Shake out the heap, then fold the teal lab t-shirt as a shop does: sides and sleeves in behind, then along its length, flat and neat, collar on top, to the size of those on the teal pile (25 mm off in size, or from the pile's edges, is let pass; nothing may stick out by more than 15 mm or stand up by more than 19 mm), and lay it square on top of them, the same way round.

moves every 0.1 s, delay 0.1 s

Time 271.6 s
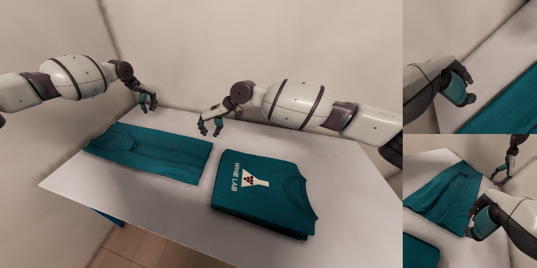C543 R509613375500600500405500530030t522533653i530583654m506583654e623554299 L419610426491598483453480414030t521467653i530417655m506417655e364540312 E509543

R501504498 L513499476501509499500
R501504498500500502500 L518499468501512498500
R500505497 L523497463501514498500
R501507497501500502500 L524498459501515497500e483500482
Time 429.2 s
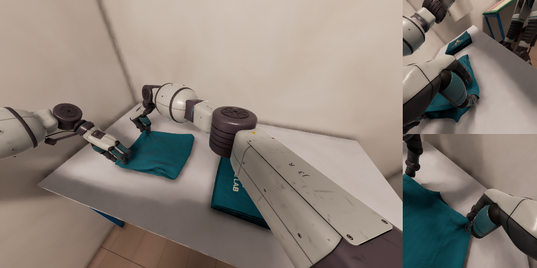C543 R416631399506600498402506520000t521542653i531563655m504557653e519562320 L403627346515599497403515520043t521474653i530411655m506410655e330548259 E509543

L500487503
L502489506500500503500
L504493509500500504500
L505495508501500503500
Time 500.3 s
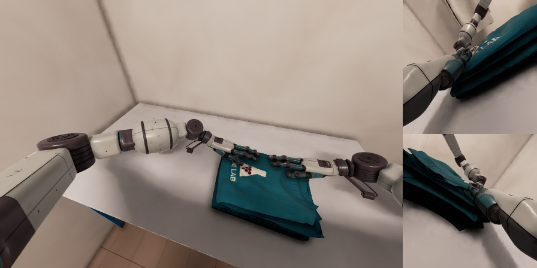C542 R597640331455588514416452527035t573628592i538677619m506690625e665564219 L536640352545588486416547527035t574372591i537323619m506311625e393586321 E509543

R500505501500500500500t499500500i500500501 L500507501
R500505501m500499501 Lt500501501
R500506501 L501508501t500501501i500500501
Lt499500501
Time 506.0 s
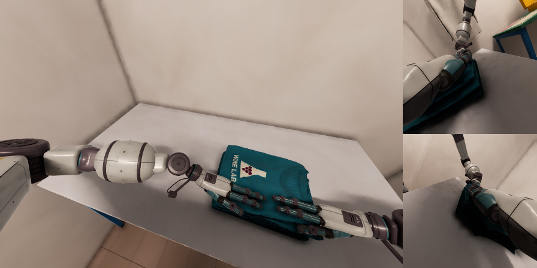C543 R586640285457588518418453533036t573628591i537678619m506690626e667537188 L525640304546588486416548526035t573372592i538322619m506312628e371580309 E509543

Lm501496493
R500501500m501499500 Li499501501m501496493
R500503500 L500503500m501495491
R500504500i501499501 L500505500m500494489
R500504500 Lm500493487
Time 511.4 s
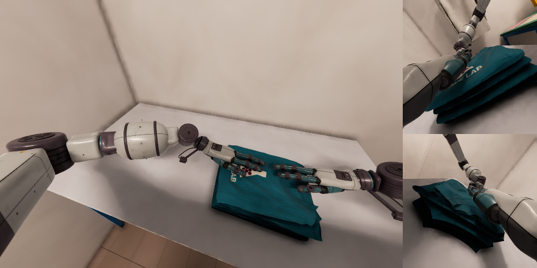C543 R593630312456589514415453526035t573628592i538677619m507689626e668550202 L532630332547587486417549527035t572372592i538322619m506311626e381581316 E509543

R502517505500500501500 L502516503e504506500
R501517505 L502517503e505509499
R501515504 L501515502
R500511503 L501512502
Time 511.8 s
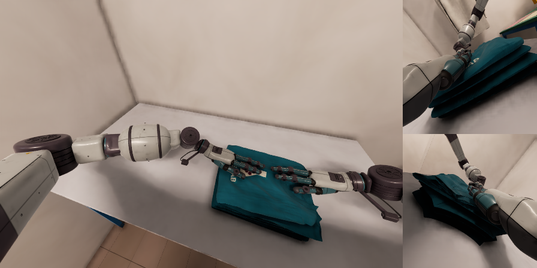C543 R593637314455588514416453526035t573628592i538677619m507689626e667554205 L533637333546588486416548527035t572372592i538322619m506311626e383583316 E509543

R500506502500500500500 L500506501
hold
hold
hold
hold
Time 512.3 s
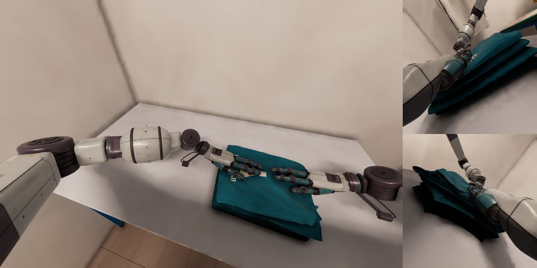C543 R593639315455588514416453526035t573628592i538677619m507689626e667556206 L533639334546588486416548527035t572372592i538322619m506310626e384585316 E509543

R500501500 L500501501
R500503500 L500503500
R500505500 L500506500
R500506500 L500507500
R500506500 L500507500
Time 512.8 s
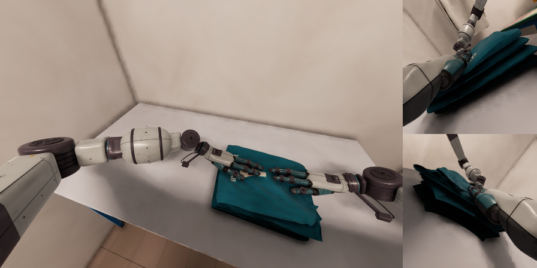C543 R593640315455588514416452526035t573628592i538677619m507690625e667557207 L533640334546588486416548527036t572372592i538322619m506310625e384586315 E509543

R500506500 L500507500
R501506501 L500507500500500501500
R501505501m500499502
R500505501t500500501m500498503 Li500501501m500502502
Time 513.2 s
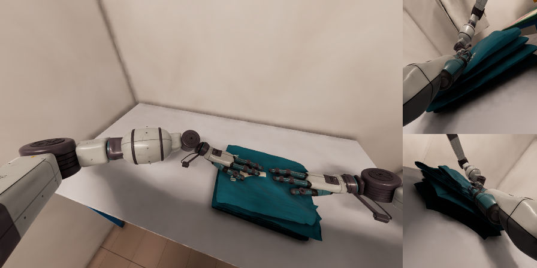C542 R593642315454588514416452526036t573628591i537678618m506691624e667558208 L533641334546588485416548526036t572372591i538322619m506309624e384586316 E509543

Ri500498502
R500506501m500497504 L501507500t501501501i500502501
Rt500499501m500496504
Rt500499501i500498503 Lm500503503
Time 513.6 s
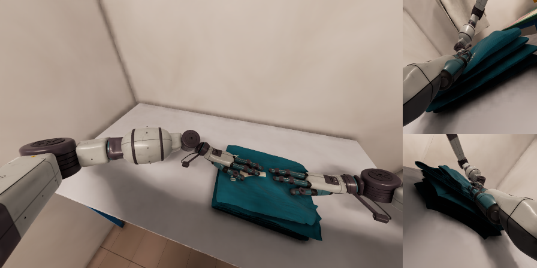C542 R593642315454587514417451526036t573628591i537678618m506691624e667558208 L533641334546588485416548526035t572372591i537323619m506309624e384586316 E509543

Rt499499501m500496504
Lt500501502i500501502
R501506500t500499501i500497503m499496505 Lt499501502m500503504
hold
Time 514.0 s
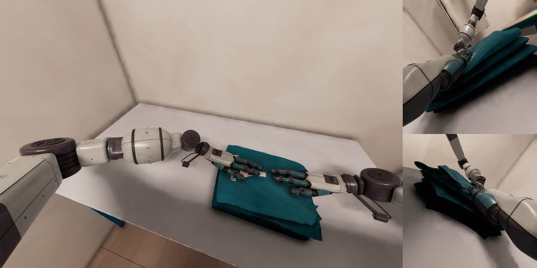C542 R593642315454587514417452526036t571628591i538678619m507691624e667558208 L534641334545588485416548526035t572372591i537322619m506310624e384586316 E509543

Rt502499501 Lt498500502
Rm499495505 Lt498500502
Rt503499501m499495506 Lt497500502
L501507501m500503504
hold
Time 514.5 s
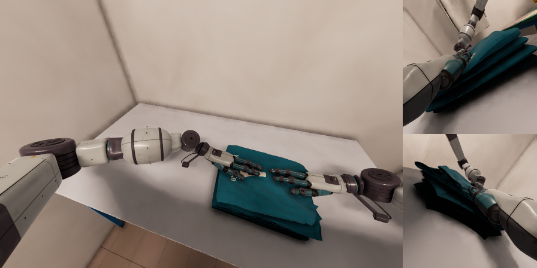C542 R593642315453587514417451526036t572628592i538677619m506690625e667558208 L534641334546588485416548526035t571371592i537323619m506310625e384587316 E509543

R501505501 L501506501m500504504
R501500501m500495506 L500502501t497500502
R501493501 L500495501i501501502
R501484500m500495505 L500485501t497500501
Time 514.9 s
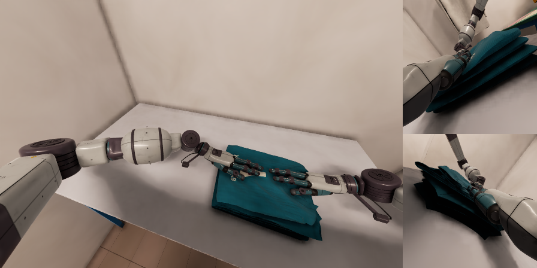C542 R593641315453587514417451526036t574627592i537677619m506690626e667558207 L533640334546588485416548526034t570371592i537323619m506311626e384587315 E509543

R502475500500500498500 L498476501t498500500i501501501e495483504
R506468498500500497500t499501499i500501499m500499500 L494469501501500502500t501500499i500499499m500499500e492475506
R510465496499500496500i500502498m500504496 L490466501502500503500t505500499m500497497e490470506
R513465494498500495500m500504495 L488466502502500505500i499499499
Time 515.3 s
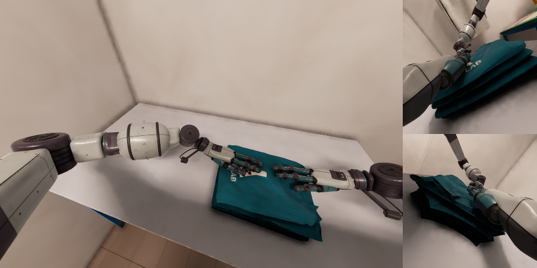C543 R594632314456589514415453526033t574627592i538675621m506685631e667553204 L532632334545588486416547527033t567371593i538324621m506313629e382580316 E509543

R514465495498500495500m500503496 L487466503502500505500t501500499
R514467495498500495500 L486467503501500505500t501500500
R514467495498500495500m500501499 L486467503501500505500e493470503
R513466495498500494500 L486467503501500506500i500499498
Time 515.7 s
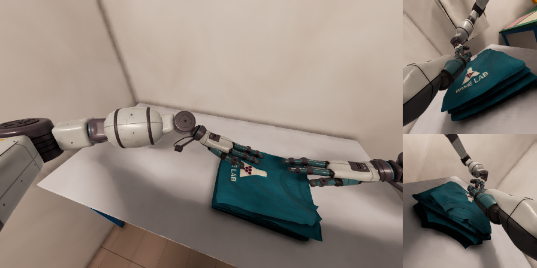C543 R600618312462592512412461527035t574628591i538677620m506689626e668545198 L527618335539591489413540527035t571372592i537323620m506311626e377568318 E509543

R514466494498500494500 L486467503502500507500
R514467494498500493500 L486468502502501508500i500500499
R514467494497500492500 L486468503502500508500i500501501e496467502
R512469494497500492500 L487470502502500508500
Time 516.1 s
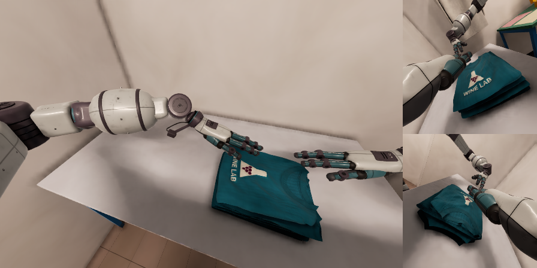C543 R607604309471595510409469528035t574628591i538677620m506689625e667538193 L520604336530595492409531529036t573372592i537322618m506311626e374556319 E509543

R511472495498500493500 L488473502502500507500
R508479496498500495500 L491479502501500506500
R506486497498500497500 L494485502501500504500
R504492499 L497493501
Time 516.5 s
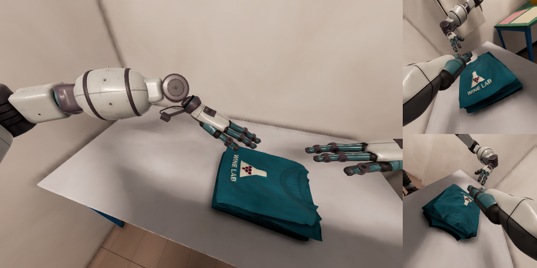C542 R612593307481598507407479529035t574628591i538677620m506689625e667535190 L515593337521598494407522529035t573372592i537323620m506311626e373545319 E509543

hold
hold
hold
L500505496
L500510491499500498500
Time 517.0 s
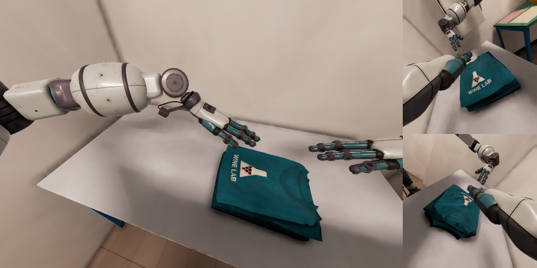C543 R613591306482598506406481529035t574628591i538677620m506689625e667535190 L514591337519598495406520529035t573372592i537323620m506311626e373544319 E509543

L499516485498500497500e493510494
L498520481498500496500e491512492
L498525478498500495500e489517490
L499528475498500494500e487521488
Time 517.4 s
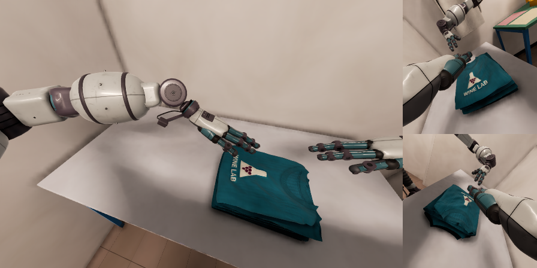C543 R612591307482598506406481529035t574628591i538677620m506689625e667535190 L514597332523597493407524529035t573372592i537323620m506311626e370547317 E509543

L499529475498500493500e488522487
L499528475498501493500
L499528474498501494500
L500528474498500494500
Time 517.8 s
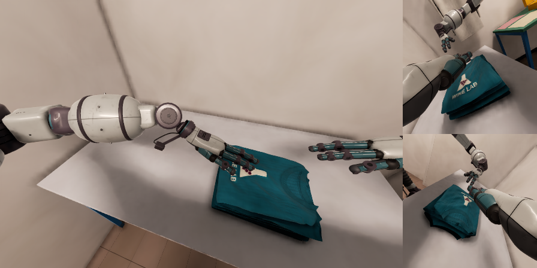C543 R613591307482598506406481529035t574628591i538677620m506689625e667535190 L514609322531595490410533529035t573372592i537323620m506311626e366556312 E509543

L501528474498500495500
L501528474498500495500e495519490
L502528474498500495500e495518490
L502528475498500495500e497520490
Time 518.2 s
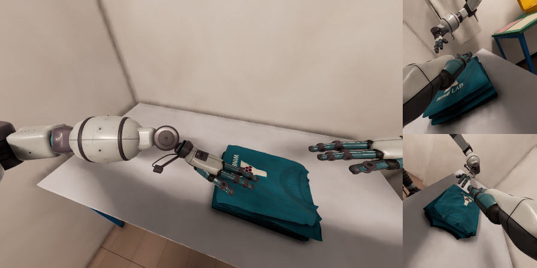C543 R613591307482598506406481529035t574628591i538677620m506689625e667535190 L514620311538592488413540528035t573372592i537323620m506311626e363565307 E509543

L502528482499500496500
L501528489
L501523495
L500517498
